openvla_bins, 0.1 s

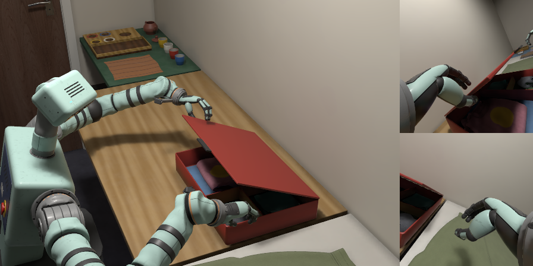R 108 229 1376, 23 55 81, 94 -35 -3, 26, tips 13 20 104, 18 58 106, 4 59 105. L 9 -46 1853, 41 90 -15, -78 43 46, 26, tips 13 -19 105, 18 -58 105, 3 -59 105. Base. Camera 1882, -2 -86 -51

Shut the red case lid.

128 128 128 128 128 128 83 128 128 128 128 128 128 128 128 128 126 133 130 133 129 127 79 128 128 128 128 128 128 128 128 128 128 128 128
